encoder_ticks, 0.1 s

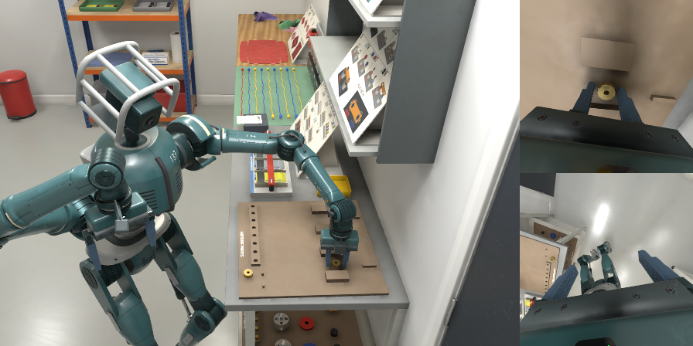R joints 150 58 -111 100 -53 115 -118, 348 -305 402, 0 0 -100, -30 -95 0, 110. L joints 87 39 -102 68 -87 76 151, 569 287 25, 0 0 -100, 84 54 0, 41. Torso joints 393. Base. Camera 998 -727 1094, -48 67 -56, 81 59 1
3760,2703,783,3181,1443,3354,700,110,3042,2493,885,2818,1064,2914,3764,41,393,0,0,2048

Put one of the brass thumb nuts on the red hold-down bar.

3760,2703,783,3181,1443,3354,700,110,3042,2493,885,2818,1064,2914,3764,1,393,0,0,2048
